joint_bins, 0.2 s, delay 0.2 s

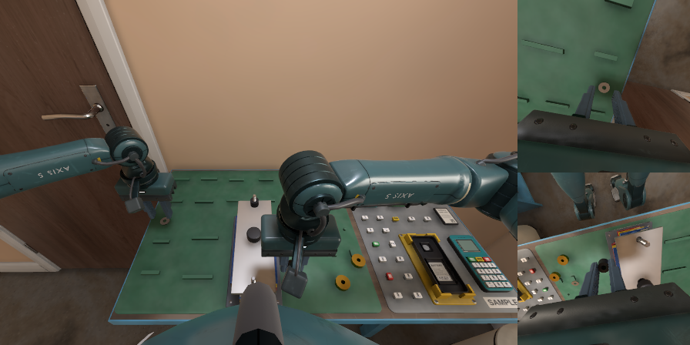R joints 75 28 -83 129 -100 98 -80, 294 -60 106, 0 0 -100, 0 100 0, 18. L joints 77 53 -90 102 -100 81 -130, 455 248 42, 0 0 -100, 0 100 0, 32. Torso joints 372. Base. Head 0 43. Camera 112 0 502, 73 0 -68, 0 -100 0

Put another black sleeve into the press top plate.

138 110 125 122 136 126 141 29 128 128 128 128 128 128 128 73 129 128 128 128 128 128
